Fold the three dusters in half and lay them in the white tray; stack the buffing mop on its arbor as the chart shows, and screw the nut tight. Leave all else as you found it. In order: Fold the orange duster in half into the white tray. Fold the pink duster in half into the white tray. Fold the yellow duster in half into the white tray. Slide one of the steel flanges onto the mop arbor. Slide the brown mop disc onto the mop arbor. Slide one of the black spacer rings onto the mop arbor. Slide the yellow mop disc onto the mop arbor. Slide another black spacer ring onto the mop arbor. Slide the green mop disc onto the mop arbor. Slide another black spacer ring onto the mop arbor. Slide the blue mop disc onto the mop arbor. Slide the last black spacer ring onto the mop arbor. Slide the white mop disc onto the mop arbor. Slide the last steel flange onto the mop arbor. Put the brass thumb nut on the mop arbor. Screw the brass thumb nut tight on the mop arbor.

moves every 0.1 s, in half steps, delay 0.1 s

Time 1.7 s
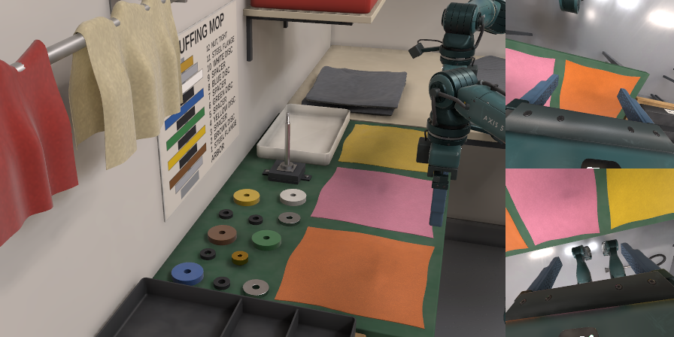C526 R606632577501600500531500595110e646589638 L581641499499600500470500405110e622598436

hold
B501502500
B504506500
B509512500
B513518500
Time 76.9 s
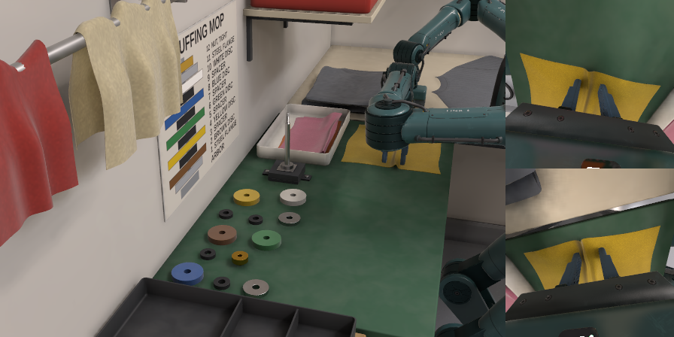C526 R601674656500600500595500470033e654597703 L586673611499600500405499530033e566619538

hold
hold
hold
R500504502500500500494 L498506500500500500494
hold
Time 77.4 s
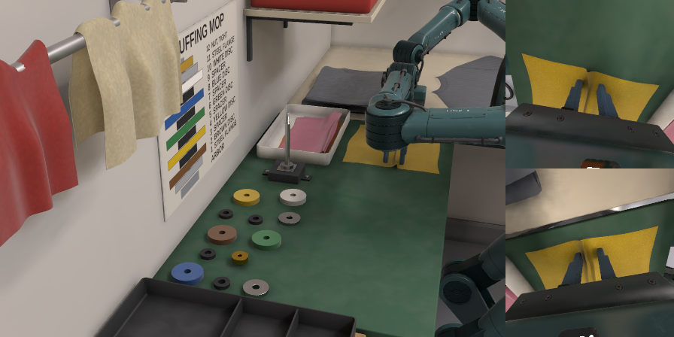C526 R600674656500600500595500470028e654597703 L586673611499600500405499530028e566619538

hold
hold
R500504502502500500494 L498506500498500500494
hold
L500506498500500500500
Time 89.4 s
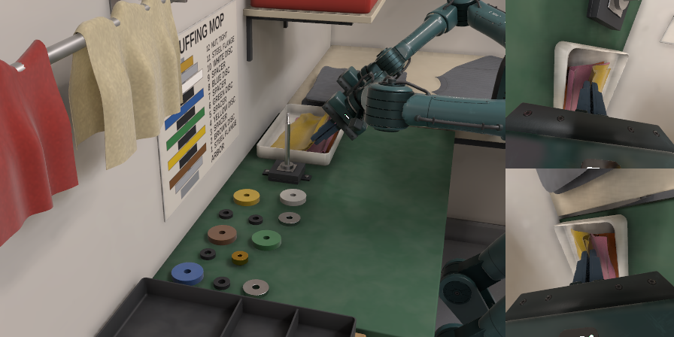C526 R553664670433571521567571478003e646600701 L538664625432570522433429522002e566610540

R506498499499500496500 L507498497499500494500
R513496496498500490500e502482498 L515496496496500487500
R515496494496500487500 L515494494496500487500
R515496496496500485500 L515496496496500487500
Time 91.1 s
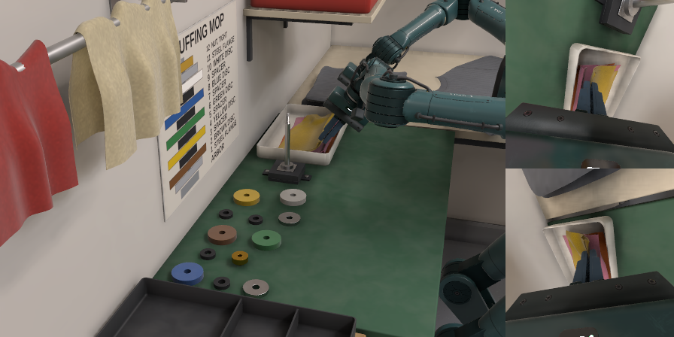C526 R558663669446583517579556475003e646595700 L543663623446583517421444525002e566607539

R472462508504500511500 L470462508504500511500
R470464508504500513500 L470464508504500513500
R470464508504500513500 L470464510504500513500
R470464510504500513500e497488495 L470464510504500513500
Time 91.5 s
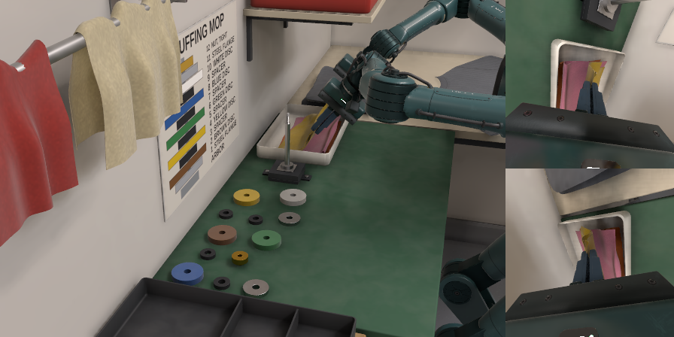C526 R552656670440578519574563477003e646594700 L538656624440578519425438523002e566605539

R468464509504500513500 L468466509504500513500
R468466509504500513500 L468466509504502513500
R466466509504500513500 L466464511504502513500
R466464511504500513500 L464464511504500515500
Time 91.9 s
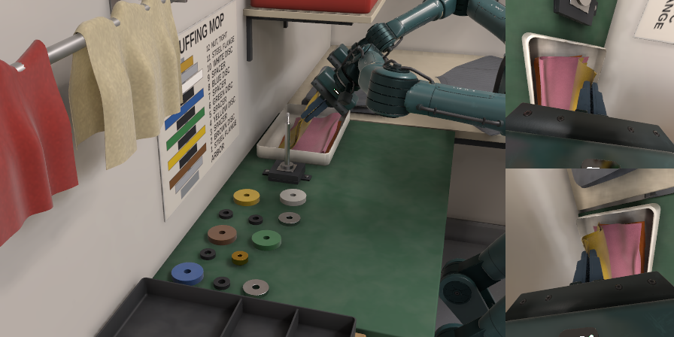C526 R546648672433571521568570479003e644592699 L531648626433572521432430522002e566602540

R464462513504500513500 L464464513506500515500
R462464512504500515500 L464464513506500513500
R462472510504500515500 L462470512504500513500
R466480511504500513500 L464480513504500513500
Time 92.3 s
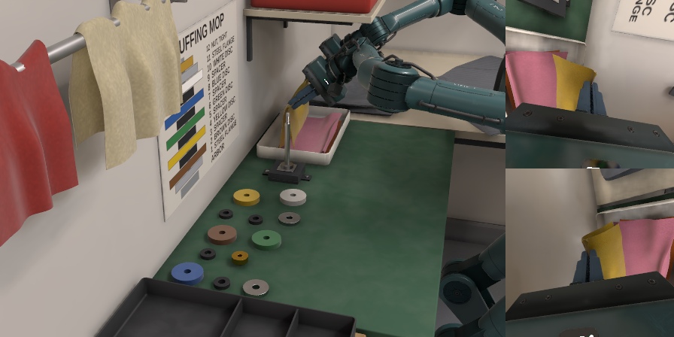C526 R538640675427564523561577481003e642591697 L523641629427564523439423519002e567600541

R468488511503500509500e485496492 L468490511503500509500
R468494509 L470496510
R470498510 L470500510
R472502508 L472500510
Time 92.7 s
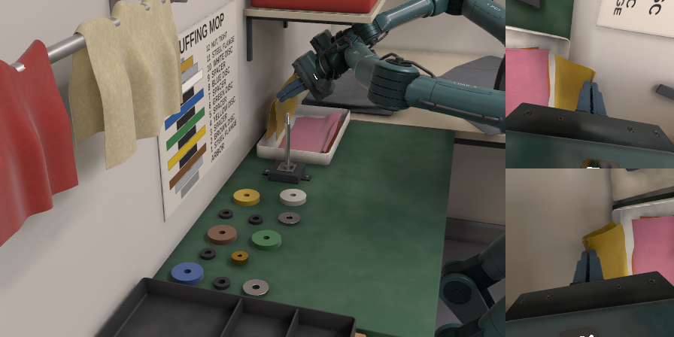C526 R530637677423559525556581482003e639591696 L516638631423559524444419518002e567600543

R479500507 L479500507
R485498504 L485500504
hold
R498500502 L498500502
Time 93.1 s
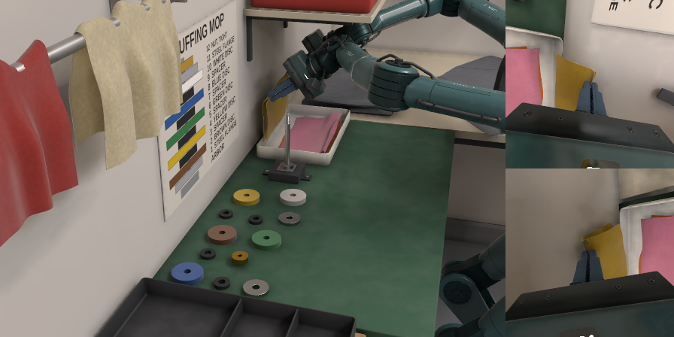C526 R526638679423559525556581482003e636591694 L511638633423559524444419518002e568601545

hold
L500500500
Le502490500
hold
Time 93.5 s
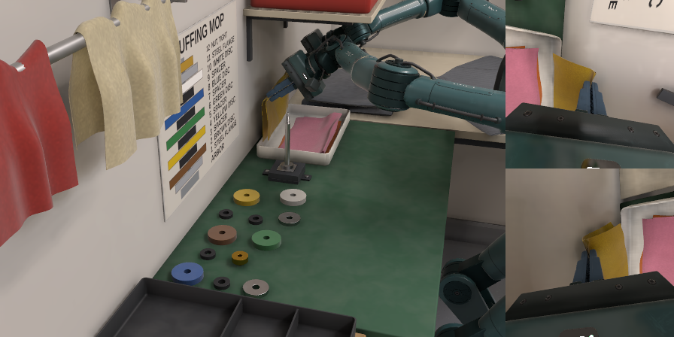C526 R525638679423559525556581482003e635591694 L511638633423559524444419518002e568602546

hold
hold
hold
hold
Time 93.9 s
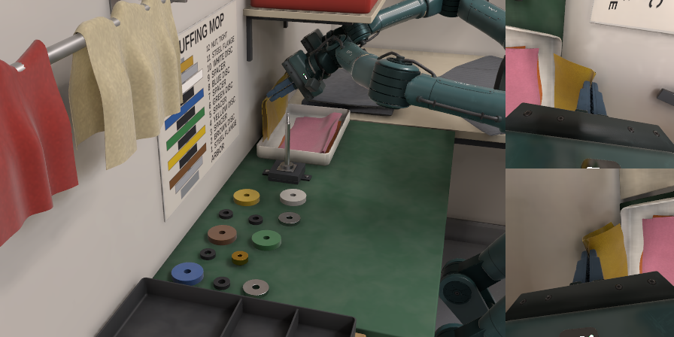C526 R525638679423559525556581482003e635591694 L511638633423559524444419518002e568600546

hold
hold
hold
R502510498499500496500 L502510498498500498500
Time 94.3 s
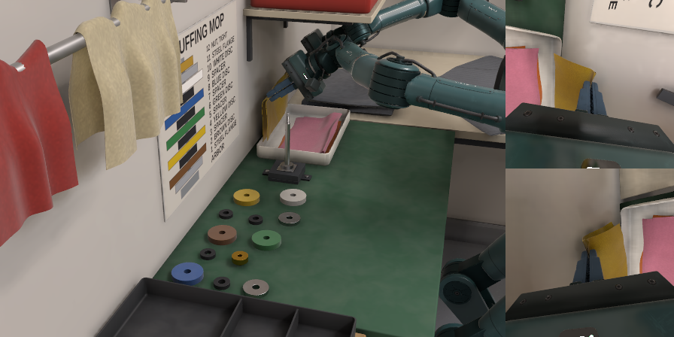C526 R525638679423559525556581482003e635591694 L511638633423559524444419518002e568600546

R506522499497500493500 L506520499499500494500
R509524497497500491500 L509524497497500491500
R510522498497500491500 L511522496497500491500
R515518494497500491500 L517520495497500491500
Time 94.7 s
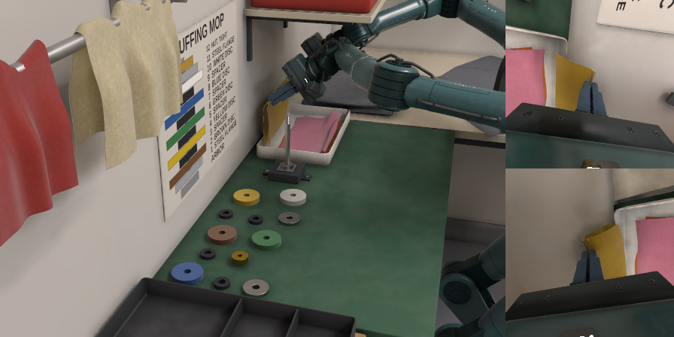C526 R526641678425562524559578481003e635592694 L512641633425562524441422519002e568602546

R521516493497500491500 L521516493497500491500
R528514492497500491500 L526514492497500491500
R530514490497500491500 L530514490498500490500
R532516489498500490500e512492504 L532516489498500490500
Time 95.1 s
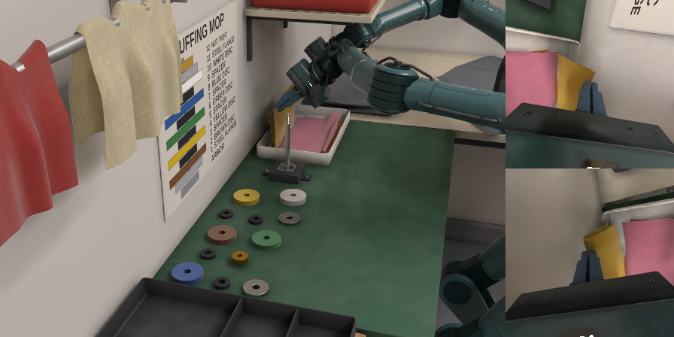C526 R531645677430568522564574479003e636592695 L516645631430567523436426521002e568603545

R532518491498500490500e512492504 L532516489497500491500
R534518491497500491500 L534518489495500491500
R532518489497500491500 L532518489495500491500
R530518490497500491500 L530518488497498491500
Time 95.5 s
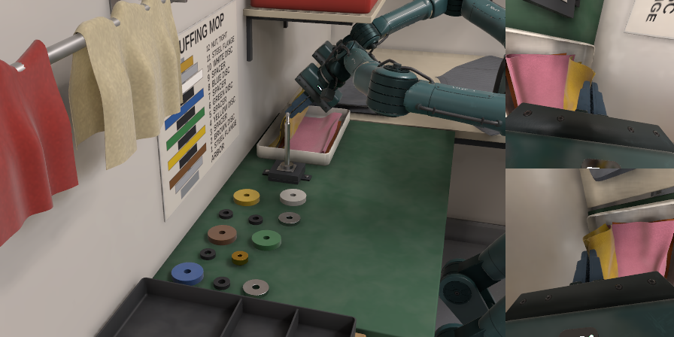C526 R538648675434573521569569478003e639591696 L523648629435573521431431522002e567603542

R530518492498500490500 L528518490497498491500
R528520492498500490500 L530520492497500491500
R528520490497500491500 L528520492498500490500
R526520490497500491500 L526520490496500489500
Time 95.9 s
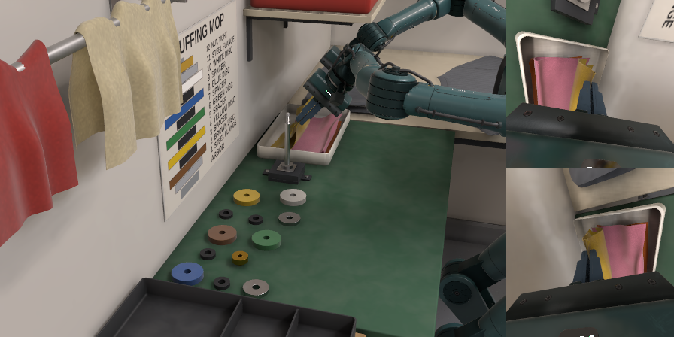C526 R544652673439577519574564477003e641592697 L530652627439577519427436523002e566604541

R525520494497500491500 L526520492496500489500
R526522492496500489500 L526520492497500491500
R526524492496500489500 L526522492497500491500e499504496
R526524492497500491500 L526524492497500491500e499504496
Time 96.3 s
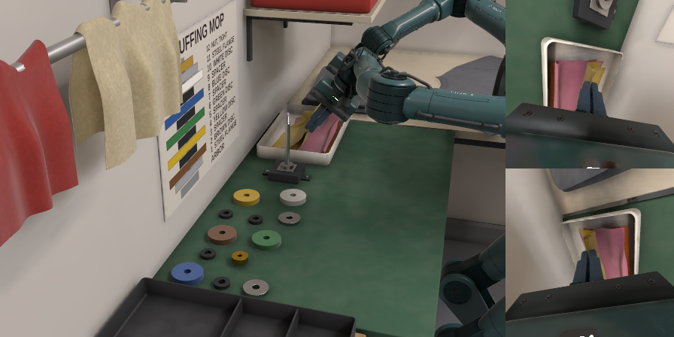C526 R550657671445582517578558475003e643593698 L536657625445582517422442524002e566606540

R524524491497500491500 L524524491498500490500e499506496
R519520495498500490500 L519520493496500489500
R517516495498500490500 L515516494497500491500
R511510496 L512510498499500496500
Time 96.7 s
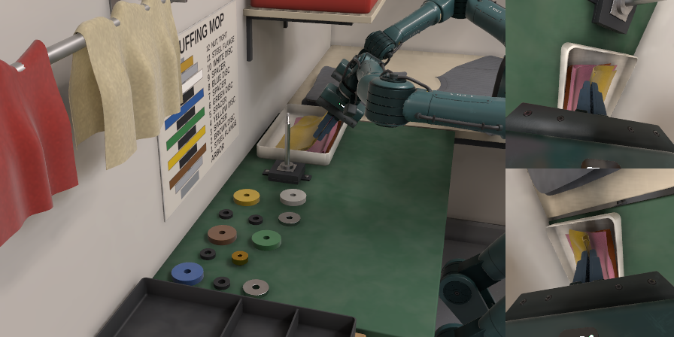C526 R555662669450585516581552474003e643594699 L540662623451586516418448526002e566607540

R507506497 L507506497
hold
hold
hold
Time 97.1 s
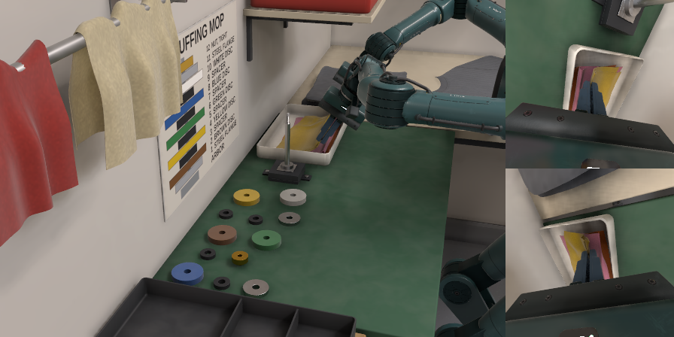C526 R557663669452587515583550474003e643594699 L542663623452587515418450526002e566608539

hold
R500500500500500500517 L500500500500500500518
hold
hold
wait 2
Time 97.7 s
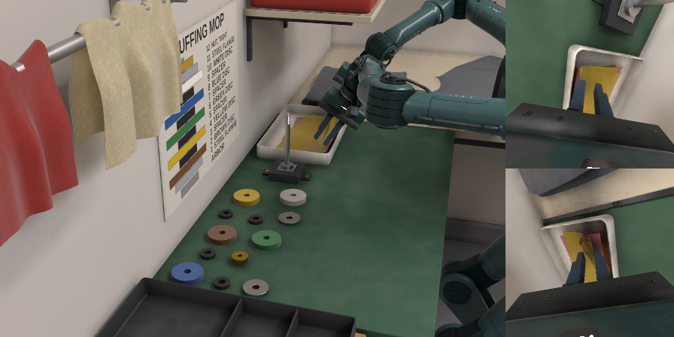C526 R557663669452587515583550474020e643594699 L542663623452587515418450526020e566608539

hold
R502496500500500500503 L502496500500500498503
R504490499498500498500 L506488499498500498500
R509480497499500496504 L509480497499500496503
R510474498499500496500e508482499 L512474498499500496500
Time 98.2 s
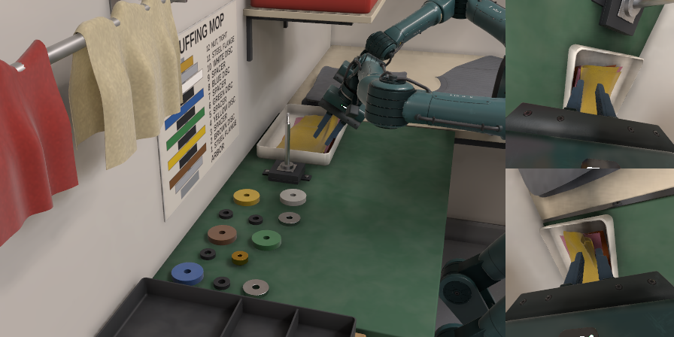C526 R557662668453587515583549474023e644594699 L543662623453587515417451526023e566607539

R517470495499500494508 L515472494499500496508
R521470493497500491500 L521472493497500493500
R524470491497500491508 L524470491497500491508
R526472492497500491500 L528470492498500490500
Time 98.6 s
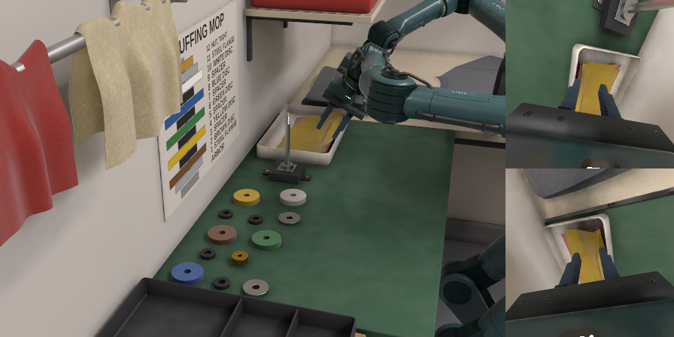C526 R561656667457589514585545473034e646590699 L546656621457589514415454527034e566604539

R526476492497500491508 L526476492498500490508
R521482495497500491500 L519482495497500491500
R513488496497500493500 L511488496497500493500
R504496499499500496500
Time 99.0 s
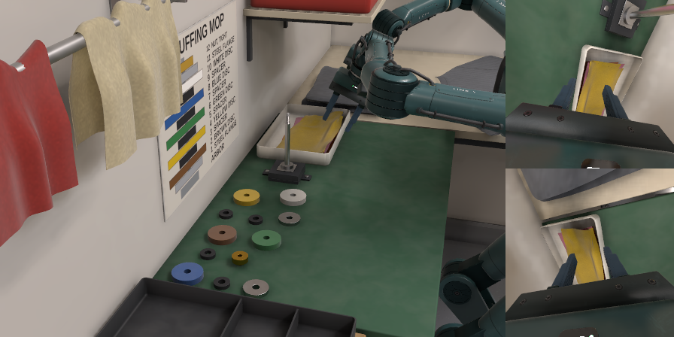C526 R566651666463592512588539472050e649588699 L551651620463592512412461528050e566602538

R500500500 L502500500
hold
hold
hold
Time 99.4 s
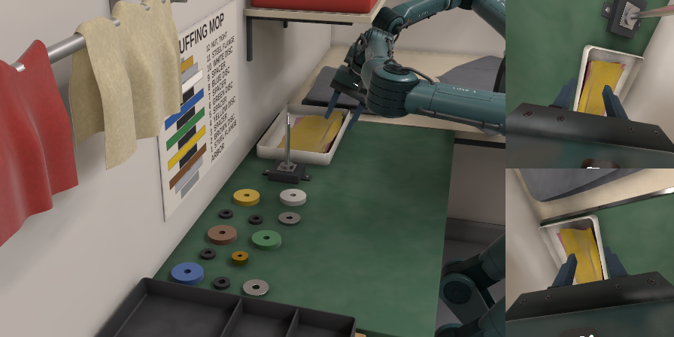C526 R567650666464593511588537472050e649588699 L552650620464593512412463528050e566602538

R511498494499494506500 L518500491496510501503
R522498487498486512500 L533498481491522503504
R529496484500482516500 L538496476489526504500
R527496484500482516500 L535498473489526504506
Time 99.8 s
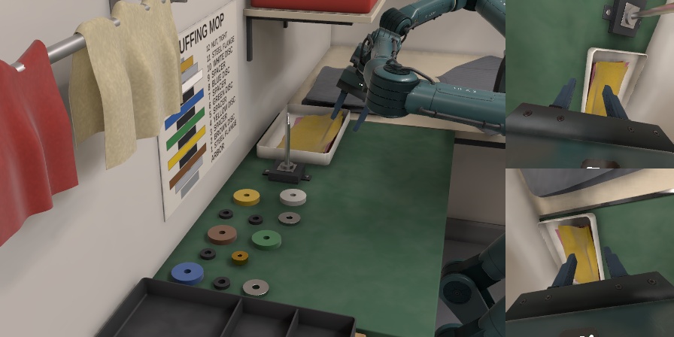C526 R570650664458591508588542478050e652589701 L557650617464593512416462539050e566601537

R523498483498484516500 L527500468489526504500
R521498483498484516500 L522500465490524502500
R519498483498482514500 L518500464491524503500e498488471
R515498482498482514500 L511500465491526505504
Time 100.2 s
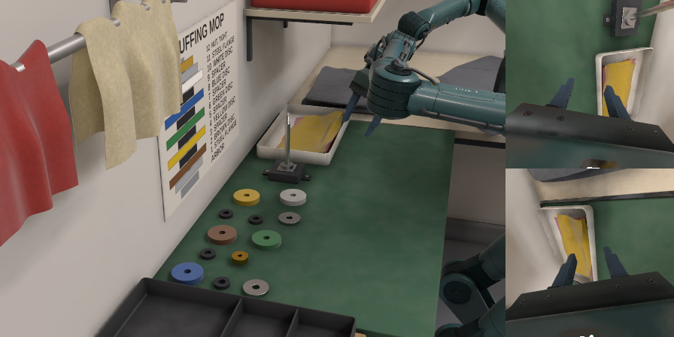C526 R575649660447585501584553488050e662594704 L562650610463592511426464556056e565600532

R509498483498484514500 L504500464489526504500
R504498484498484514500 L498500463490526502500
R500498486498484514500 L490500458489528504500
R498498488498484514500 L483502451487530504500
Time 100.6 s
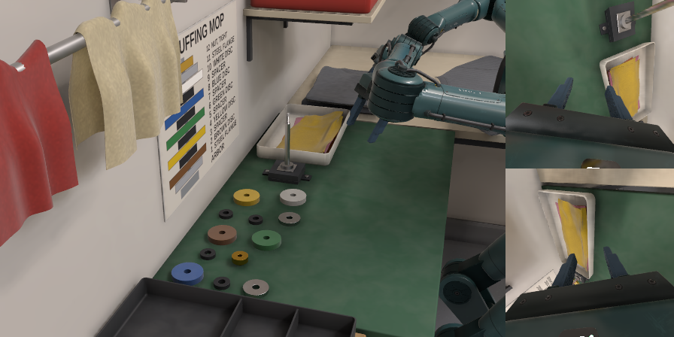C526 R576649657439579493579561498050e668598706 L563650602463592512440466573060e565598524

R496498485498486512500 L477504440487530506500
R497498483498486512500 L474504433487530506504
R497498481498486512500e510502502 L471506427487532506500
R495498481500486514500 L469508426487532506504
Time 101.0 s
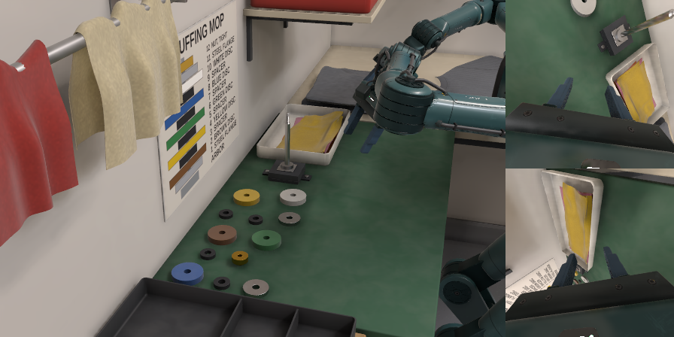C526 R576648653433572484573569505050e672600707 L558650589461591512461472587064e565598510

R493498479500486514500 L470508435489530506500
R495500479498486512500 L472508443487530506500
R495498479498486512500 L475508454487528504500
R493498477498486512500 L474508462489526504500
